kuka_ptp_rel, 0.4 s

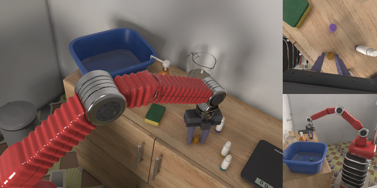R joints 70 45 69 0 65 -70, 257 -657 17, 1 -1 -100, 0 -100 1, 44. Camera -373 -304 931, 70 -13 -71, -12 -99 6

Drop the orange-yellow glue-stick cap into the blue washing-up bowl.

PTP_REL {A1 -0.02, A2 -0.03, A3 -0.09, A4 -0.02, A5 0.12, A6 0.03}
GRIP(0.2)
